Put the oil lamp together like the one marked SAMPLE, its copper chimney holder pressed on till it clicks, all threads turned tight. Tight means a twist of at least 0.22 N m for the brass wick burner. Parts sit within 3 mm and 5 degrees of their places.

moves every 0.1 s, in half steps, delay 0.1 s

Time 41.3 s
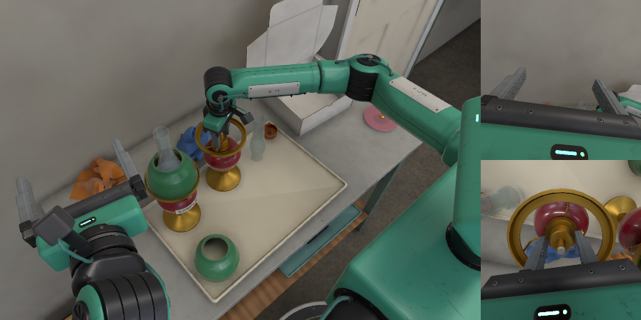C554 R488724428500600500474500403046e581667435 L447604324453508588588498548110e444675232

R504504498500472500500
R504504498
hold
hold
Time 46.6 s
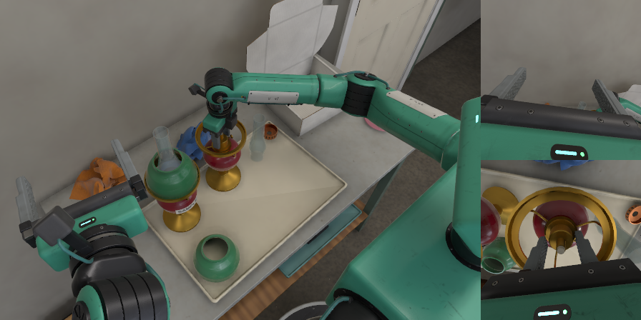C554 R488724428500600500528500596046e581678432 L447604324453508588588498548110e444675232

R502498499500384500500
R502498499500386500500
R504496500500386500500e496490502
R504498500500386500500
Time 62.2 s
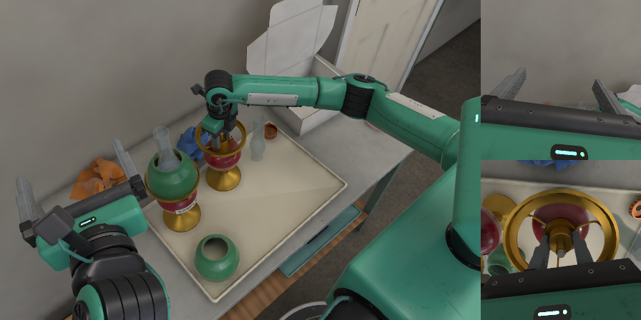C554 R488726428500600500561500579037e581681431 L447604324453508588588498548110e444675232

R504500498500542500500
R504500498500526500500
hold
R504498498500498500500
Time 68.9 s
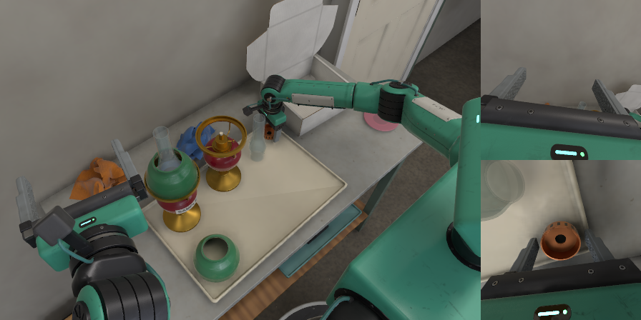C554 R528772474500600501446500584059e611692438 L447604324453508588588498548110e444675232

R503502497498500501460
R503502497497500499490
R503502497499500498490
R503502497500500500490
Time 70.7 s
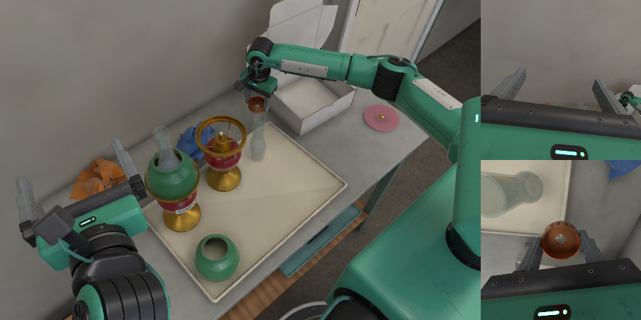C554 R512730472500600500410500543058e601673442 L447604324453508588588498548110e444675232

R441394446500438500500
R440404432500440500500
R439422415500442500500
R442440400500446500500
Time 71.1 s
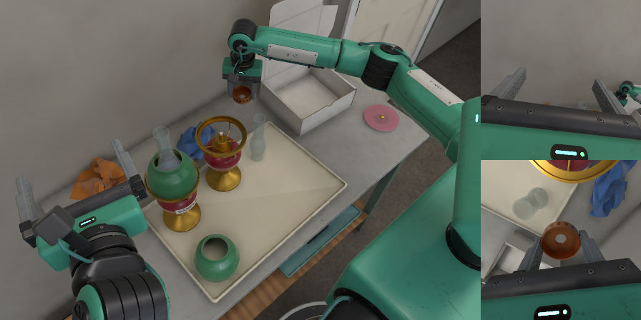C554 R500711459500600500400500501058e591663441 L447604324453508588588498548110e444675232

R448466387500452500500
R455488384498460501500
R467508397498472501500e459518478
R479518418
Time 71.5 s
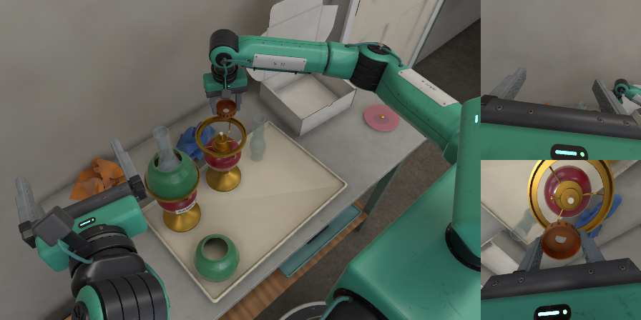C554 R489708434501600500404501471058e583662437 L447604324453508588588498548110e444675232

R489520446500496500500
R496516469
R501510487
hold
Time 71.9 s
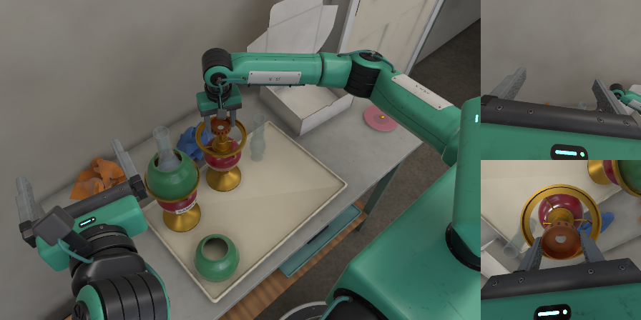C554 R488711428501600500405501470058e581665435 L447604324453508588588498548110e444675232

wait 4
R504496500
hold
hold
R503498501
hold
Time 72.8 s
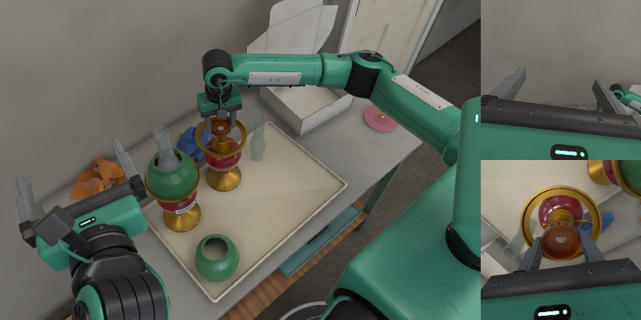C554 R488711428501600500405501470058e581665435 L447604324453508588588498548110e444675232

R504500500
R504508498
R506518498
R504528498
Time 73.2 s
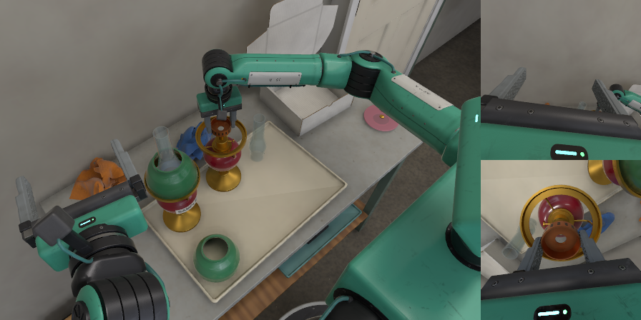C554 R488712428501600500405501470058e581666435 L447604324453508588588498548110e444675232

R504532498
R504532498
R504526498
R503518501
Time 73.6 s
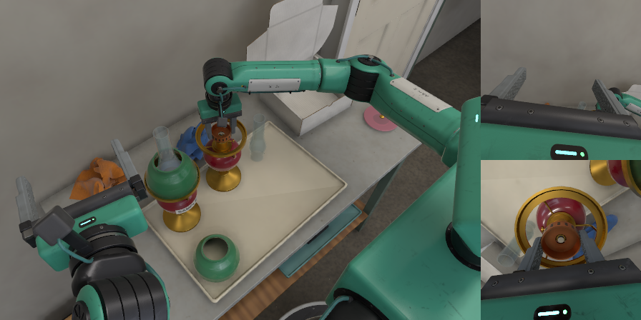C554 R488719428501600500405501470058e581669435 L447604324453508588588498548110e444675232

R503512501
R504510498
R504512500
R504514500
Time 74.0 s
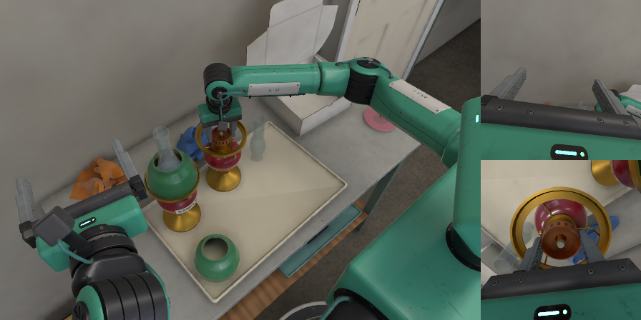C554 R488722428500600500405500470058e581670434 L447604324453508588588498548110e444675232

R504522500
R504528500
R504532500
R504532500
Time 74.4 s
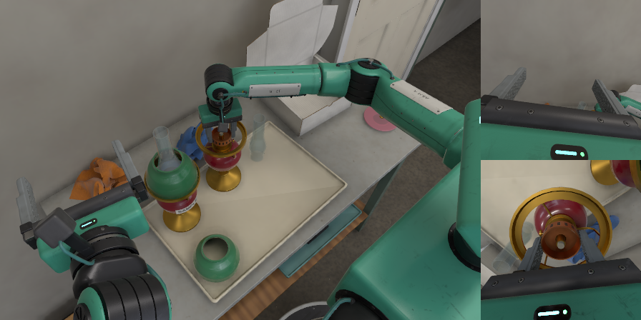C554 R488722428500600501405500470059e581671434 L447604324453508588588498548110e444675232

hold
hold
hold
R504514500
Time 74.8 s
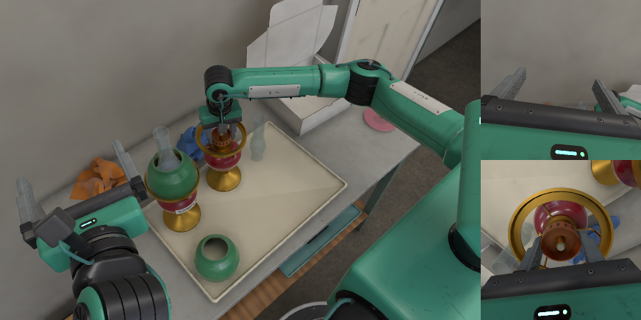C554 R488723428500600500405500470058e581671434 L447604324453508588588498548110e444675232

R504504500
R504498500
R504494500
hold
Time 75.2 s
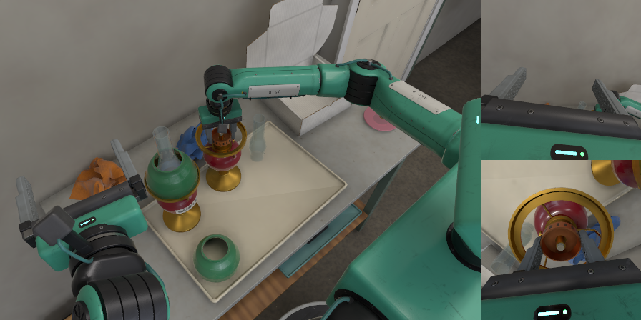C554 R488723428500600500405500470058e581671434 L447604324453508588588498548110e444675232

hold
R504494500500500500514
hold
hold
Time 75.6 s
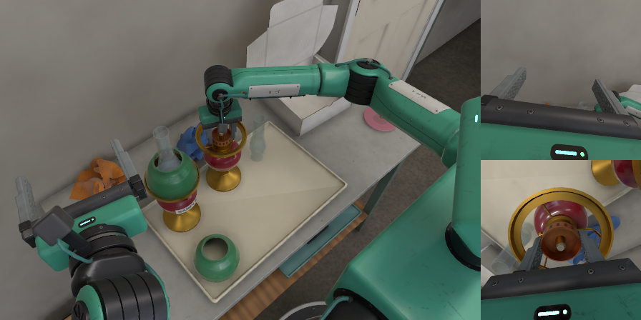C554 R488723428500600500405500470069e582670435 L447604324453508588588498548110e444675232

hold
hold
hold
R502492499
R504480498
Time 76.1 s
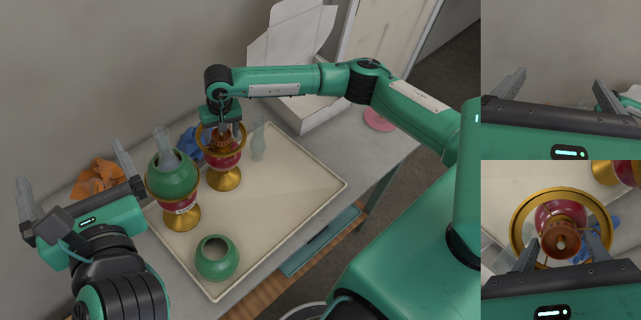C554 R488722428500600500405500470072e581670434 L447604324453508588588498548110e444675232

R506466489498504501500
R513456469493512503500
R519458436486524508500
R527472403479536511500
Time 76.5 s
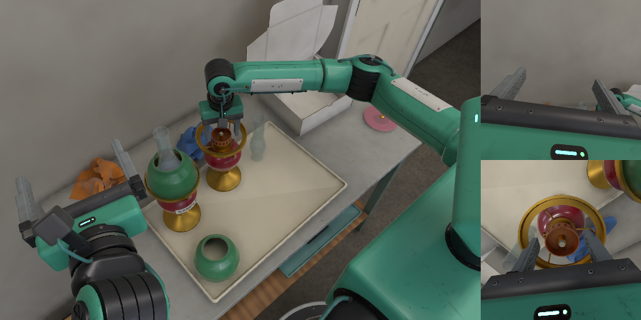C554 R490714421498600495402497478072e584669436 L447604324453508588588498548110e444675232

R531490384470546512507
R528504383467552514500e536566498
R522514390467554514508e536574492
R517520394467554514500
